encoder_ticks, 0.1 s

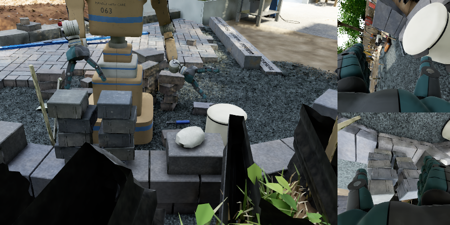R joints 26 -2 110 11 -108 -88, 550 -111 624, 28 24 -93, -22 96 18, 156, tips 0 -96 181, 43 93 184, 14 93 184, -14 93 184, -43 93 184. L joints -33 17 97 -77 -52 144, 210 614 488, 44 86 -25, 25 -38 -89, 156, tips 0 97 180, 43 -93 183, 14 -93 183, -14 -93 183, -43 -93 183. Torso joints 286. Camera 1979 220 1218, -88 7 -47, 5 100 5
2349,2022,3297,2169,815,1046,156,0,-96,181,43,93,184,14,93,184,-14,93,184,-43,93,184,1670,2243,3148,1166,1456,3691,156,0,97,180,43,-93,183,14,-93,183,-14,-93,183,-43,-93,183,286

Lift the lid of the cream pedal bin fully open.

2354,2022,3309,2168,812,1047,156,0,-96,181,43,93,184,14,93,184,-14,93,184,-43,93,184,1676,2243,3147,1160,1454,3703,156,0,97,180,43,-93,183,14,-93,183,-14,-93,183,-43,-93,183,261
